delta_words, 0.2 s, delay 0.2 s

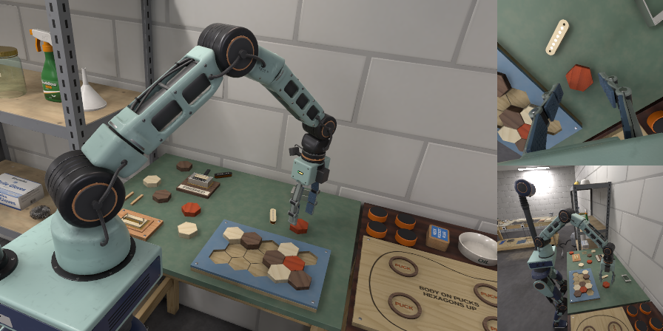R 207 610 878, -1 100 0, 70 1 71, 72. Base. Camera 657, 4 47 88, 100 -8 0

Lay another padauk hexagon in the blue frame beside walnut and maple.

R down 13 B500500500
